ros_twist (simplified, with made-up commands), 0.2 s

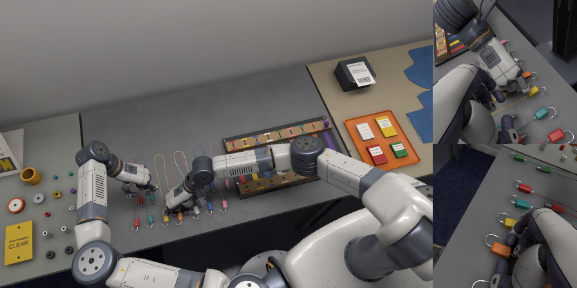R 408 277 797, -33 5 -94, 26 96 -5, 12, tips 17 28 106, 17 66 108, 6 43 74, -10 40 66, -21 39 60. L 490 368 905, -30 11 -95, 25 97 3, 10, tips 17 -29 106, 17 -65 108, 7 -43 74, -10 -40 66, -21 -39 59. Base. Camera 87 291 1936, 41 -19 -89, -41 -91 0

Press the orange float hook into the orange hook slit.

right_twist: {linear: {x: -0.002, y: -0.002, z: -0.004}, angular: {x: 0.00, y: 0.00, z: 0.08}}
right_gripper: {position: 0.012}
right_thumb: {thumb_x: 0.000, thumb_y: 0.000, thumb_z: 0.000}
right_index: {index_x: 0.000, index_y: 0.000, index_z: 0.000}
right_middle: {middle_x: 0.000, middle_y: 0.000, middle_z: 0.000}
right_ring: {ring_x: 0.000, ring_y: 0.000, ring_z: 0.000}
right_little: {little_x: 0.000, little_y: 0.000, little_z: 0.000}
left_twist: {linear: {x: 0.000, y: 0.000, z: 0.000}, angular: {x: 0.00, y: 0.00, z: 0.00}}
left_gripper: {position: 0.010}
left_thumb: {thumb_x: 0.000, thumb_y: 0.000, thumb_z: 0.000}
left_index: {index_x: 0.000, index_y: 0.000, index_z: 0.000}
left_middle: {middle_x: 0.000, middle_y: 0.000, middle_z: 0.000}
left_ring: {ring_x: 0.000, ring_y: 0.000, ring_z: 0.000}
left_little: {little_x: 0.000, little_y: 0.000, little_z: 0.000}
cmd_vel: {linear: {x: 0.000, y: 0.000}, angular: {z: 0.00}}
